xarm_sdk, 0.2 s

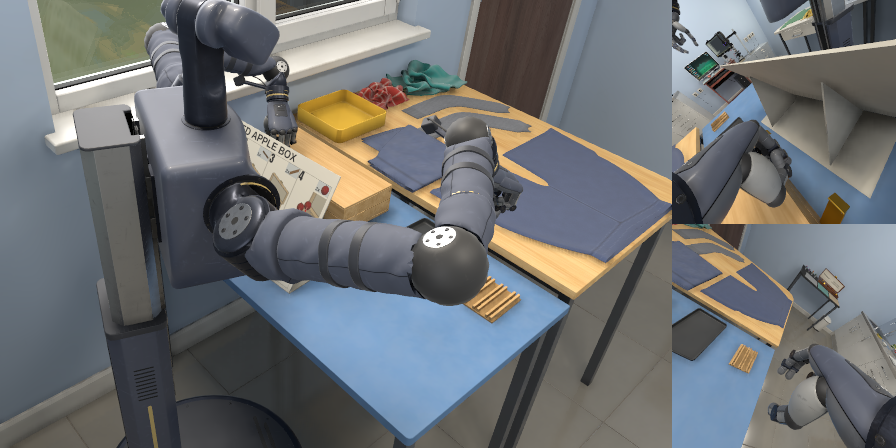R 508 -196 370, 0 0 -100, 97 24 0, 44, tips 15 18 125, 24 76 125, 6 76 125, -10 40 66, -21 39 60. L 321 474 143, -13 -5 -99, 5 100 -5, 0, tips 24 -46 83, 16 -53 126, 6 -44 77, -10 -41 67, -22 -39 61. Base. Camera -154 -977 1061, 34 72 -60, 92 -38 7
right.set_servo_cartesian([507.9, -195.5, 369.7, -179.8, -0.2, 104.2])
right.set_gripper_position(386)
right.move_thumb(15.0, 17.5, 124.6)
right.move_index(23.9, 75.8, 125.4)
right.move_middle(6.5, 76.3, 125.1)
right.move_ring(-9.7, 40.2, 66.2)
right.move_little(-21.5, 38.7, 59.9)
left.set_servo_cartesian([320.9, 474.0, 142.7, -177.0, -7.1, 176.7])
left.set_gripper_position(0)
left.move_thumb(23.8, -46.1, 82.7)
left.move_index(16.3, -53.4, 126.2)
left.move_middle(6.3, -44.3, 76.9)
left.move_ring(-10.4, -40.6, 67.3)
left.move_little(-22.1, -38.9, 61.1)
base.move(0.0, 0.0, 0.0)

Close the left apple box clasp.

right.set_servo_cartesian([507.9, -195.8, 369.6, -179.8, -0.2, 104.2])
right.set_gripper_position(383)
right.move_thumb(15.1, 17.1, 124.8)
right.move_index(23.9, 76.3, 124.6)
right.move_middle(6.4, 76.3, 124.9)
right.move_ring(-9.7, 40.2, 66.4)
right.move_little(-21.4, 39.1, 59.3)
left.set_servo_cartesian([318.4, 476.0, 142.5, -177.0, -7.1, 175.7])
left.move_thumb(20.8, -44.1, 80.7)
left.move_index(17.2, -47.4, 124.2)
left.move_middle(6.2, -43.2, 74.3)
left.move_ring(-10.4, -40.7, 65.6)
left.move_little(-21.7, -38.9, 59.9)
